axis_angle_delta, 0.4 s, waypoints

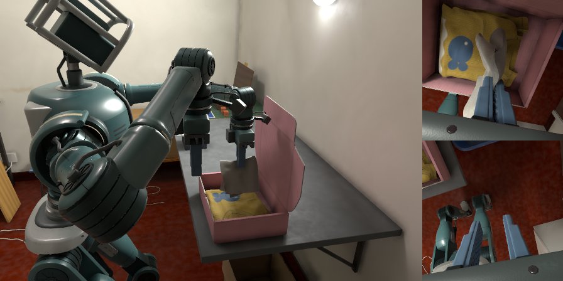R 294 -289 350, -1 0 -100, -10 -99 0, 30. L 477 -23 202, 1 0 -100, 0 -100 0, 3. Base. Camera 202 -875 666, 19 90 -40, 98 -21 0

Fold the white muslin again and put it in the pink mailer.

right position: 0.0 0.0 0.0
left position: 0.0 -4.2 -2.3; rotation: -0.46 -0.71 -0.54 0.2; gripper: 0.5
base: 0.0 0.0 0.0
